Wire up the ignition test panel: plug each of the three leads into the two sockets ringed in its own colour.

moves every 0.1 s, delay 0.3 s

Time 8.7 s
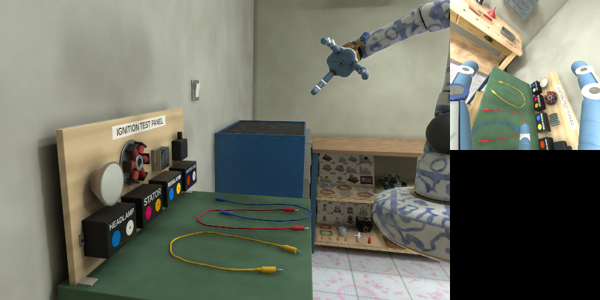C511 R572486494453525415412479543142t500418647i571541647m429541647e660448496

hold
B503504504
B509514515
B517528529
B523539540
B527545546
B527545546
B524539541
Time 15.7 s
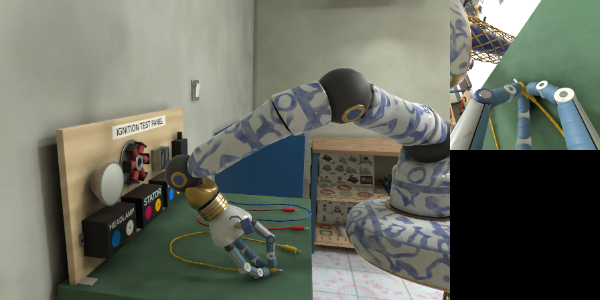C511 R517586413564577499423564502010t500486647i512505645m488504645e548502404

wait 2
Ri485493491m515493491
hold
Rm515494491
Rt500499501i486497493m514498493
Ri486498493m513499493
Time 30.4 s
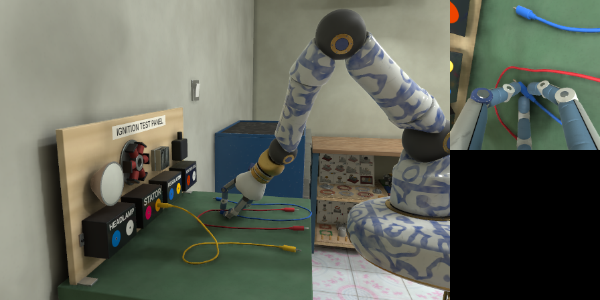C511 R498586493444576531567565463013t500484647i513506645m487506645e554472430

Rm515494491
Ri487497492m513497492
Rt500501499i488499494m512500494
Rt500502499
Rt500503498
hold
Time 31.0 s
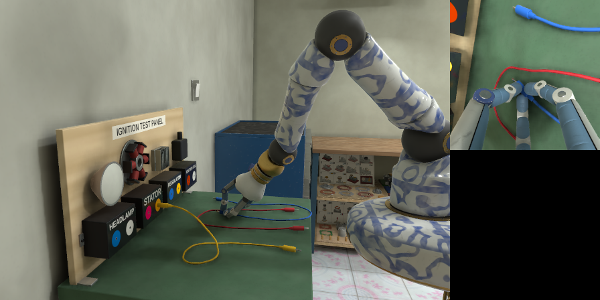C511 R498586493444576531567564463008t500486647i511502644m489501644e554473430

hold
hold
R498488496499498498500
R496477489497496495500
R492472476495496493500t500499501
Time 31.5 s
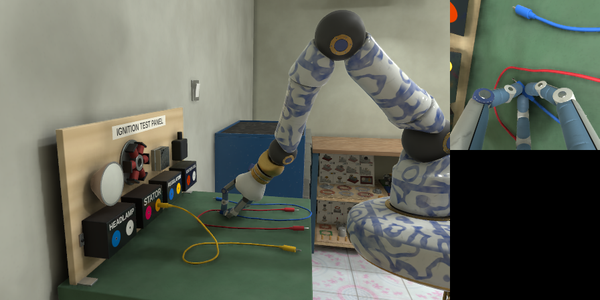C511 R498587493444576531567564463007t500487646i511503644m489502644e554473430

R486473464495496491500
R483476458496495490500t500499502
R481479458496496491500e519486547
R480482457496496491500t500501501
R480488451495495490500t500501499
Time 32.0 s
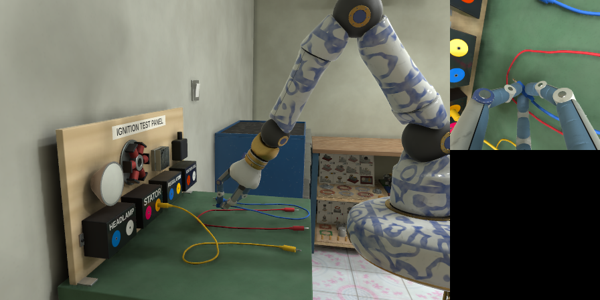C511 R495576483450583524575555463008t500486647i511503644m489503644e567459441

R479491451495495490500
R479493451495495490500
R479495451497494496500
R479496451500494503500
R480498451502495508500
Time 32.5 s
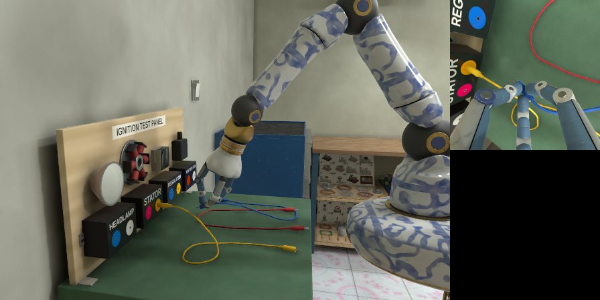C511 R485568458465592515586538466008t500486647i511503644m489503644e568458456

R479500452503496511500
R477501453503497512500
R476502454502498511500
R474505459502498511500
R474507467503498512500
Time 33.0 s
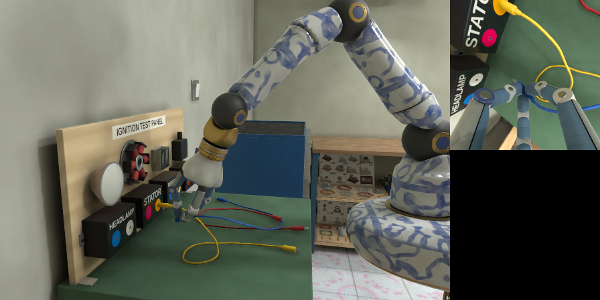C511 R473566431459590512587543475008t500486647i511503644m489503644e561463445

R477507477503499511500
R481507488502499509500
R488505496501499506500
hold
R499499500
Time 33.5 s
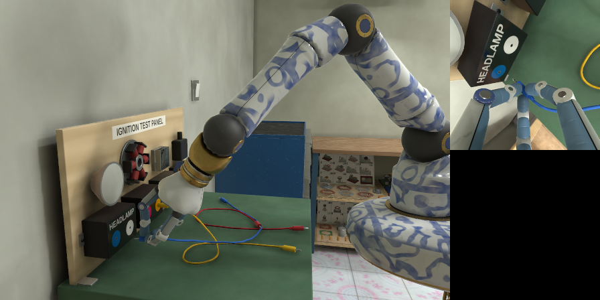C511 R458569411441579515577561481008t500486647i511503644m489503644e557471426

hold
hold
R496498504500501501500
R492496506
R491497505500500501500
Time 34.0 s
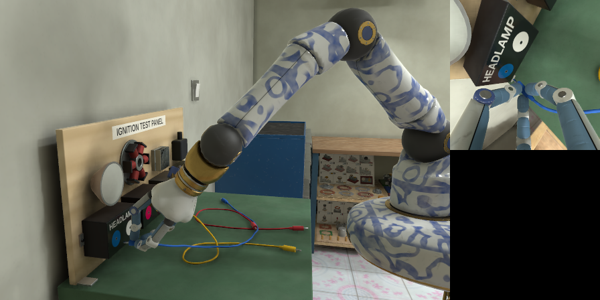C511 R455570410437576515574565482008t500486647i511503644m489503644e556474422

R492499503
R492499502
R492499502
R493500502
R492500502
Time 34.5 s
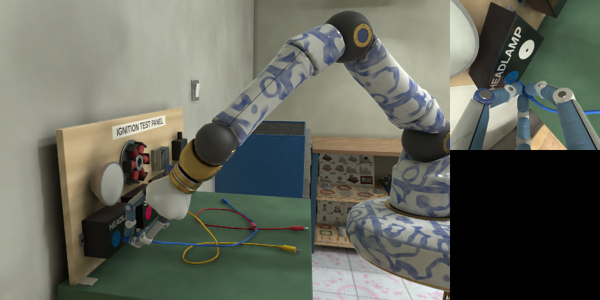C511 R451569412436575516573566482008t500486647i511503644m489503644e555475424

Rt500499500i487496493
Rm512496494
hold
hold
R500502500501500505500i490496495m509496496
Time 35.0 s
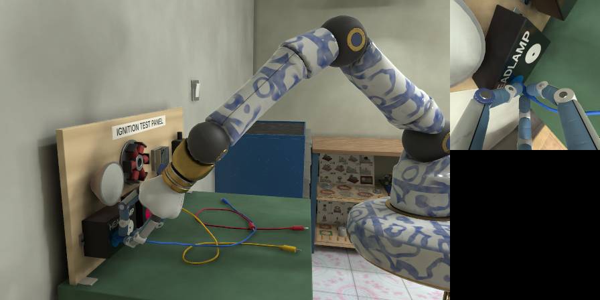C511 R449569413436575516573566482008t500487647i511505645m490505644e553476425

R502504500502501509500i496499499m503499499e515503463
R503505501503501510500i500501500m500501500e519509452
R503510504503500510500t500499500i501502500m499502500e523521441
R503511506503501510500t500498500i502503500m499503500
R503513511504503510500t500498500m500504501
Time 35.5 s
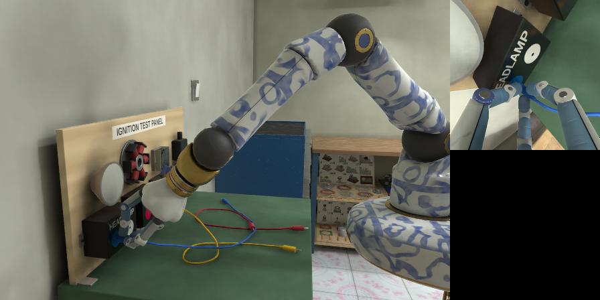C511 R449569412431571517569571483009t500486647i511504645m489504644e556477418

R501505507504502512500t500501499i501501500m500505501e541598420
R498498501504500514500m505509501e535593448
R498500502505500516500m507509501
R499503504505500518500m507508501
R499504504505500519500
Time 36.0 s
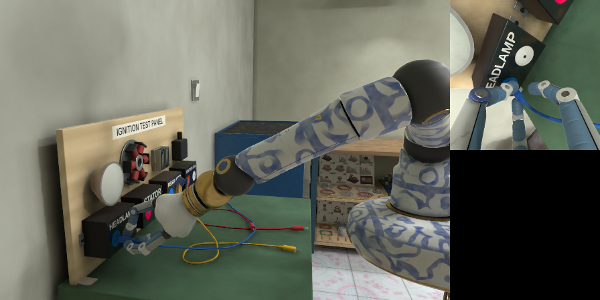C511 R450571412419555520553584486019t500481648i513506645m481498643e573505380

R498504505505501519500m508507500
R498504505504501513500m509507500
Rm510508500
Rm510508499
Rm511509499
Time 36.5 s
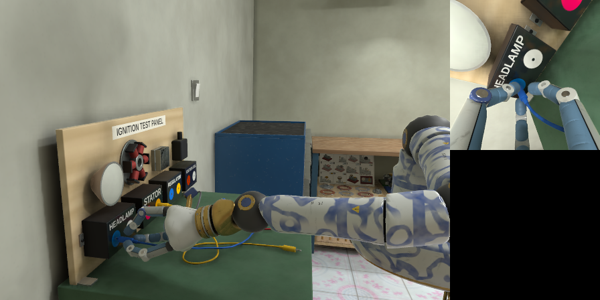C511 R450570411406525521525597494017t500483647i513506645m482503645e586547372

R498502505m511509499
R499502499m512509499
R500501493m512510498
R500501494m511508498
Rt500499500m500499500
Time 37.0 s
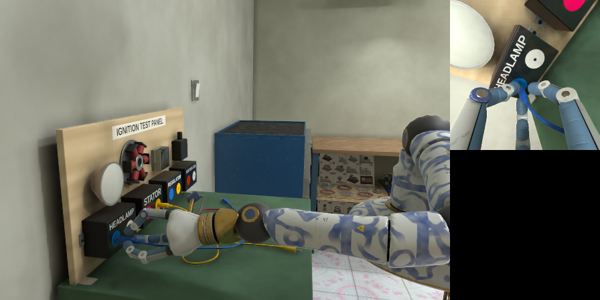C511 R450570411405521521520598495016t500483647i513506645m484504645e588552373

Ri501501501m493495502
Ri502502501m491495502
Rt500502500i501502502m495496503
Rt500505500i497500501m500497502
R500499501i497499501
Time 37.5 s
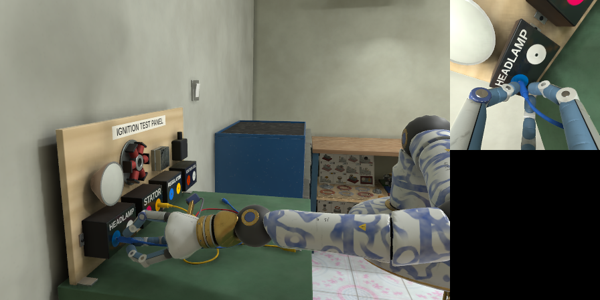C511 R450571409405521522520598495014t500483647i513506645m493511644e588550373

Rt500505500i496498500m504497500
R500500501t500499500i496497500m505497500
Ri499499500m505497500
Rt500505498i495497497m505497497
R499499500t500517492i482490488m517490487
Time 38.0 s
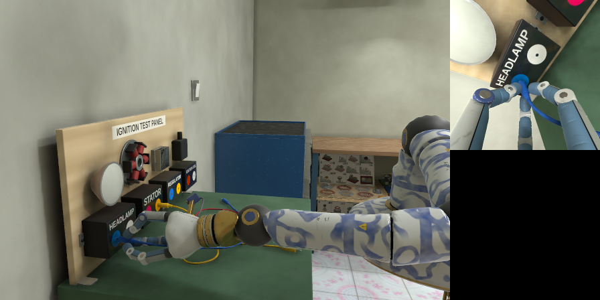C511 R450571409405521522520598495011t500486647i512507647m489507647e588550373

R499498500t500522488i476486482m523487481
R498498500t500520489i477487483m522487483
R497499500
R494500501t500520489i476486483m522486483
R489500502t500522487i474484480m525485480
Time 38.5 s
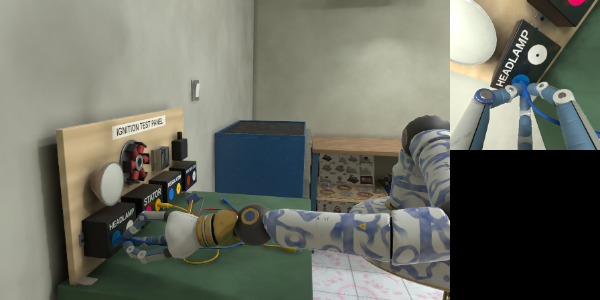C511 R450570409405521522520598495006t500488646i510506646m492505646e588550373

R487500503t500524485i471482477m528483476
R486500504t500524484i470481475m529482474
R487501504
Rm528481475
hold
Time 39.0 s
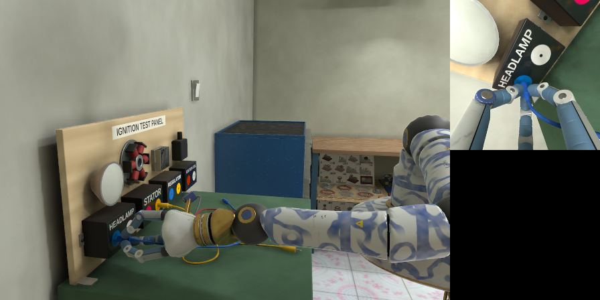C511 R449570408405521522520598495005t500490645i510507646m493506646e586549373

hold
R496501502
R500501502
R501501501
R501501501
R501501501
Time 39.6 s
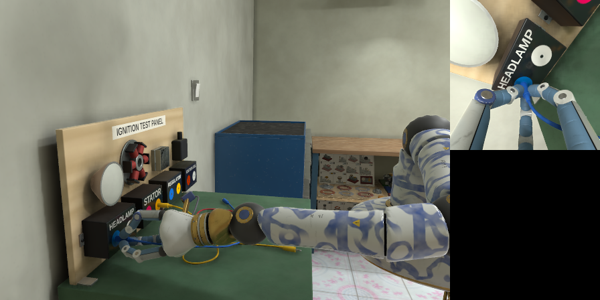C511 R448570409405521522520598495005t500490645i509508646m493506646e585549373

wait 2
Rt500522487i473483479m526484478
R500500501t500511494i485490490m514491490
Rt500498500i500499499m498500499
R502499502t500493501i506502501m492504501
R509493505498502498500t500493501i507502501m491504501
R518486512497505496500t500494501i507502501m492504501
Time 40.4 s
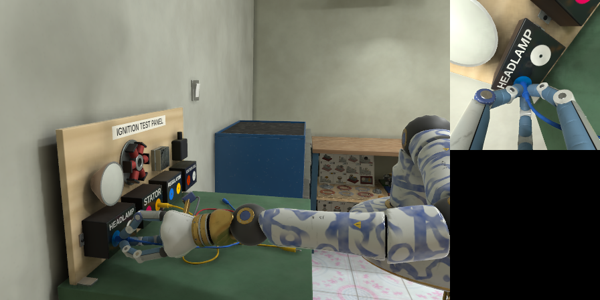C511 R448570409405521522520598495005t500489646i510507646m492505646e586550373

R526485524496508494500t500498500i503501500
R530488537496510493500i500501500
R532491546495511493500t500501500i499500500m514496495
R532493551495511493500t500501500m527493493
R530496552495511492500m529494493
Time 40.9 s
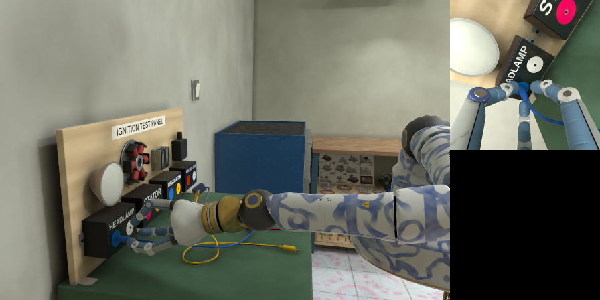C511 R455566414407526527525596490032t500481647i517509647m469514651e589538370

R526500548495511492500m508497498
R525501548495511492500m501499501
R525501549495511492500
R524502549495511492500m498500501
R523504549495511492500e478470518
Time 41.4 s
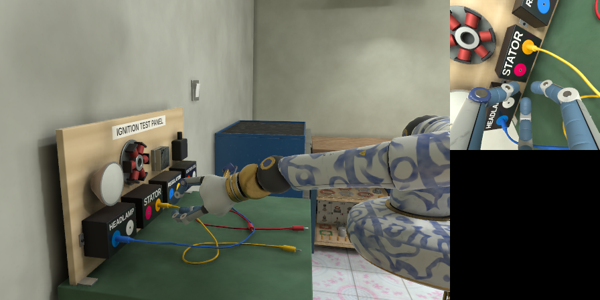C511 R471564441419541541533591475019t500482647i516509647m487509645e587519370

R523505549495511493500e476474521
R522505549495511493500e474471526
R522506549494511493500
R521507549494510493500
R521509549495510492500
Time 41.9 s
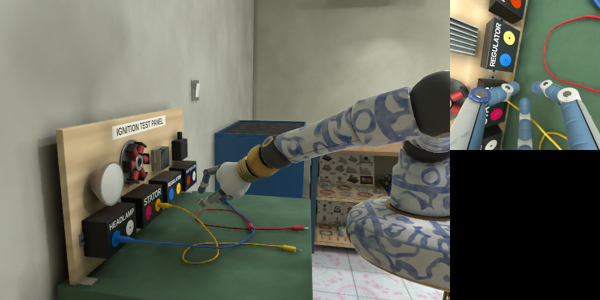C511 R484566468435556551539583459020t500482647i516509647m485509646e576503379

R520510548495511492500
R517512543495511493500e475477545
R514513538495510493500e479480545
R510514528495509493500e484484540
R506512518496507495500e489491529
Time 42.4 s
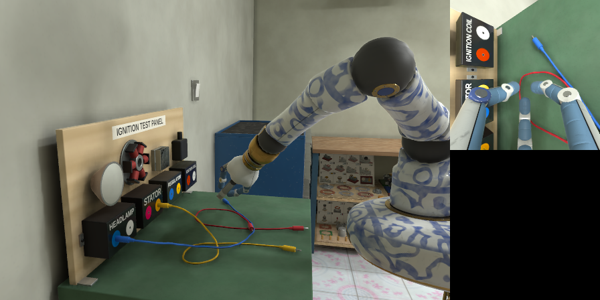C511 R496571496454569556539572443020t500482647i516509647m484509646e560488399

R503507509e494497514
Re498500504
hold
hold
R495506510500503499500t500502499i498499499m502499499
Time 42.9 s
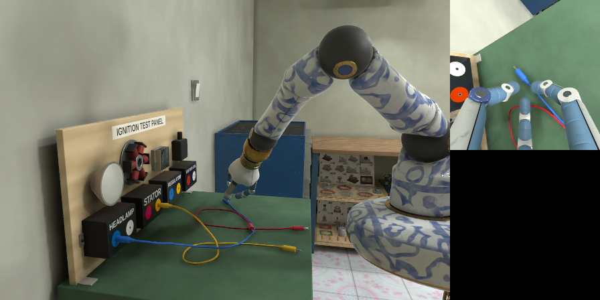C511 R501577510468576556537565433020t500482647i516509647m484509646e552482416

R489512519500506499500t500506498i492496497m507496497
R488514520500507500500t500502499i497498499m502499499
R492512515500507500500t500506498i492496497m507496497
R496511508t500498501i503501502m497502502
R499509502i503502502
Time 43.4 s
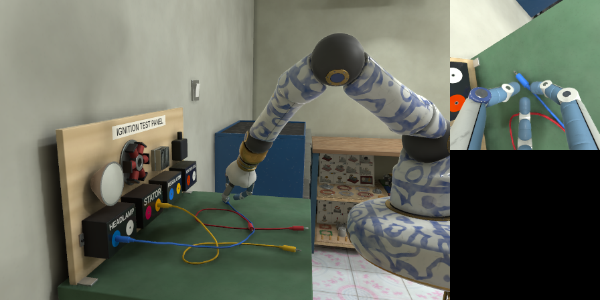C511 R499580514471577557535564432016t500484646i514508646m486508646e548487418

R500505500i505503503
R500504500500500500500i505505503m495505503
hold
Ri504505502m497506502
Rt500502501i490496498m510497498
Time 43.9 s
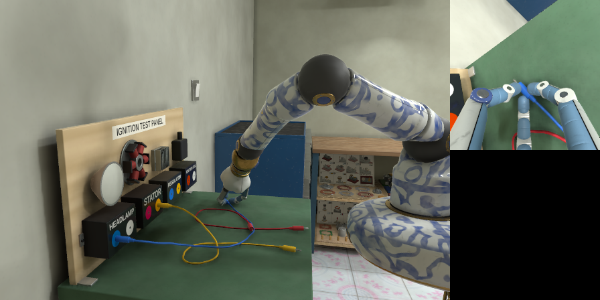C511 R496585518475577559530564430013t500484646i512505645m487505645e543495419

Ri485493491m515494491
Rt500502500
Rt500502499i487497492m513497492
Rt500504499i488499494m512499494
Rt500505498i488500494
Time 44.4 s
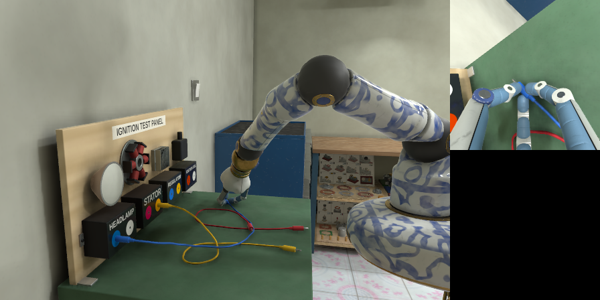C511 R497585518475577559530564430009t500485647i510502645m489502644e543495418

Rt500506498
Rt500507497i488499494
Rt500507497
hold
hold
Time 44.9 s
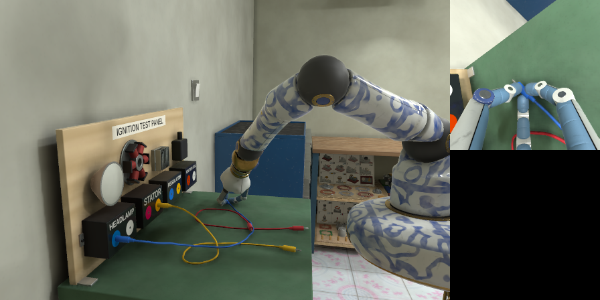C511 R496585518475576559530565430008t500486647i510503644m489503644e543495419

R499491498499495500500
R498480495499489500500
R495472488500485501500t500498501e520460511
R492470478500482501500t500496501
R489473471500481500500t500495502
R487478468499481500500t500496501
R484485466499480500500t500498501e515486492
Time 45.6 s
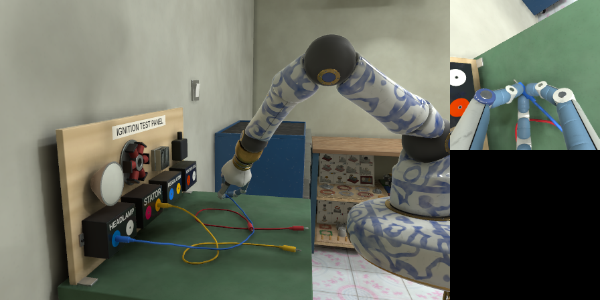C511 R495578515467577555539564434007t500488646i510503644m489504644e548483422

R482490465500480500500t500500499e511493490
R478494465500481500500e507497492
R476497467499481500500e502501495
R475501474499481500500
R474503481499481501500
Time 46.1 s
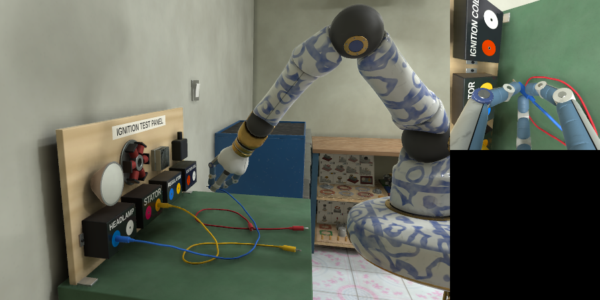C511 R487568497450577540561564453010t500484647i510503644m489503644e559472419

R478505490499484501500
R483504498499488501500
R491502501500493500500
hold
R500500500
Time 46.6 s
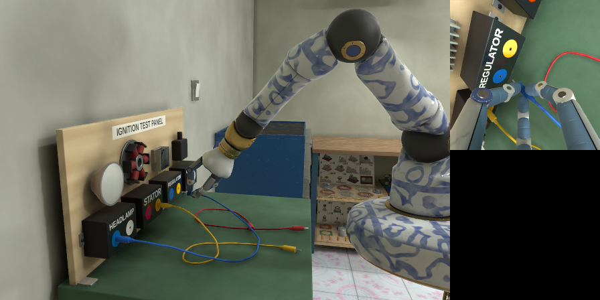C511 R474568484440578520574563475009t500484647i510503644m489503644e556475420

R500500500499500501500
hold
hold
R495498499500498497500
R490496500499496495500
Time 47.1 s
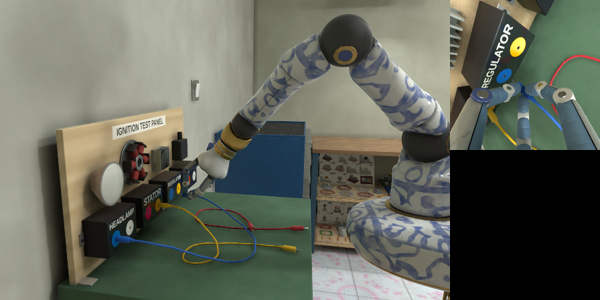C511 R471569484439578516575563480009t500484647i510503644m489503644e554476422

R490496501
R492498502
R492500502500500500500
R493501502
R493500501
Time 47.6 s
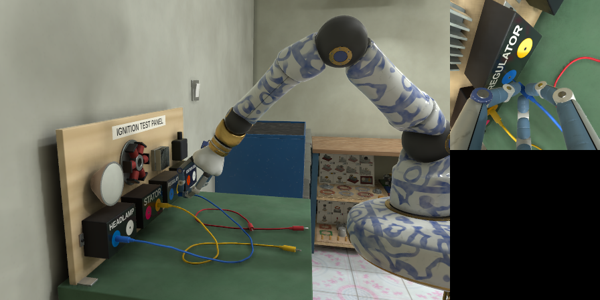C511 R468568484442580513578560482009t500484647i510503644m489503644e553477424

R493499501
R494500501
R496500501
hold
hold
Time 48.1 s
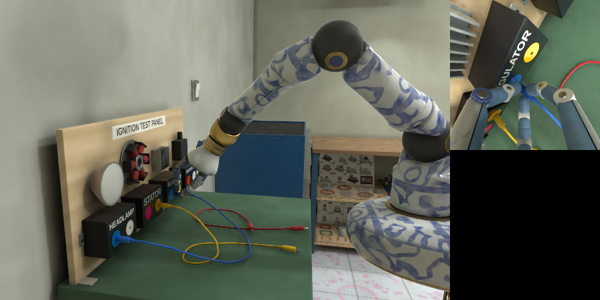C511 R465568485442580513578560482010t500484646i510505645m489505644e551479425

Rt500502500m511496494
R499501500501500504500t500501500i494498497m506498497
R501501499502500509500t500499500i500500501m500500501
R502501498503500514500t500498500i501501500m499500500
R503502499504500516500t500497500m499501500
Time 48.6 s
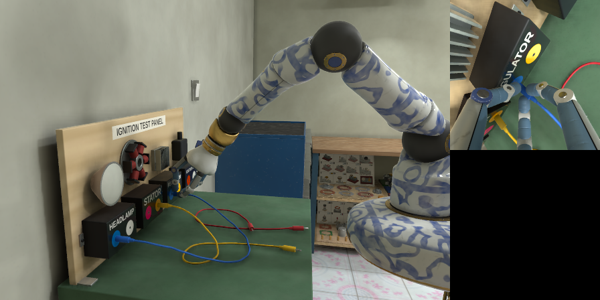C511 R465568485442580513578560482010t500485646i510505645m489505644e551479425

R503503501504501517500i500500499
R503503502504501517500
R503503502505501517500
R502503501505501517500
R502503501504500518500m502500499
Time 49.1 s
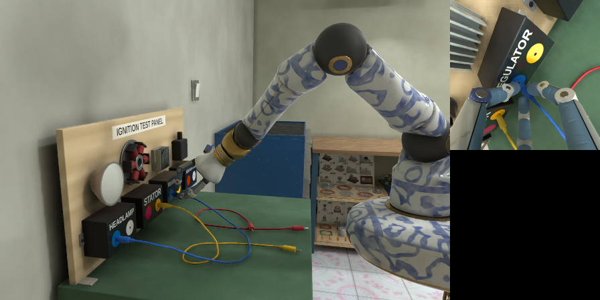C511 R465569484425564517562577485014t500483646i512506645m487506645e551482419

R502504501504500518500
R502504501504501517500
R501504501504501516500m503501499
R501503501502500510500
R501502501501500504500
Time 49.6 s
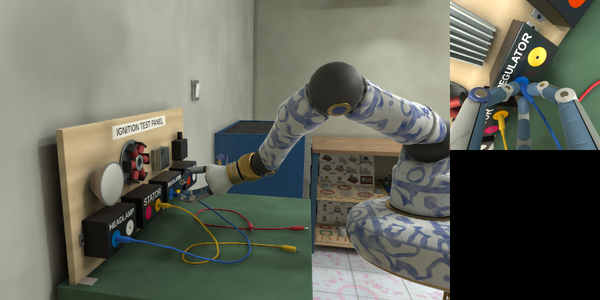C511 R466570484409536521535593492014t500482646i512505645m486505644e546501408

Rm504502499
hold
Rt500502500i501502502m499506502
R500504499t500505500i499501502m498505502
R500506498i498500502
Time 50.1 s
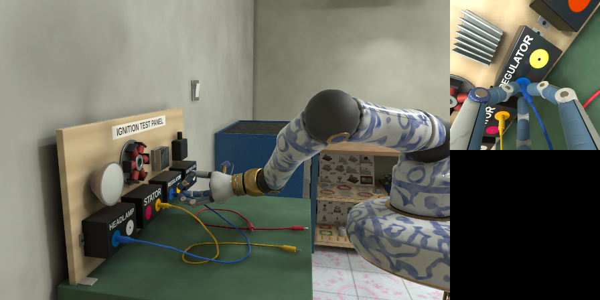C511 R466570484405520522520598496015t500482646i512505645m485505644e545511406

R500506498t500505500i496498500m499503501
R500503498t500505500i495497500
Rt500499500i495497500
R499500499t500499499i496498500
R499499499t500511495i489494493m511494495
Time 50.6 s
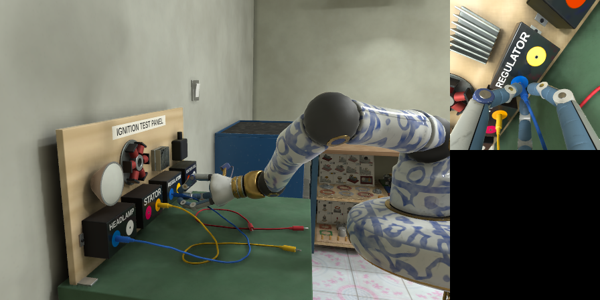C511 R466572483405521522520598496014t500487647i511506647m484510646e544512406

R499498499t500522489i479488483m523487486
R497498499t500528483i471483473m530483477
R496498499t500525484m527483479
R493499500t500523485
R489500501i474483476
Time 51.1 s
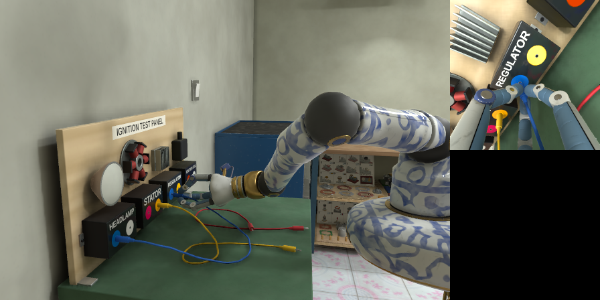C511 R466572483405521522520598495006t500489646i506504646m487508645e545512405

R486500502m527482479
R485500502
R486500501
R487501500
hold
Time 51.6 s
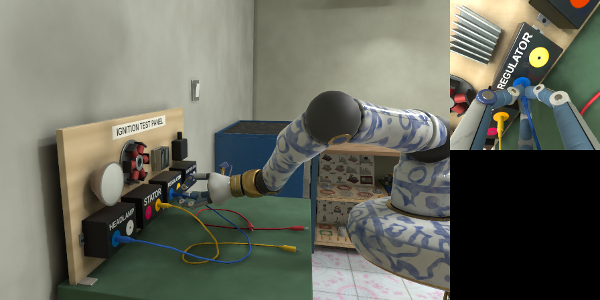C511 R465571483405521523520598496004t500492645i505504644m488510644e544512406

hold
R494501498
R498501497
R499502497
R500502497t500523485i473485476m525483481
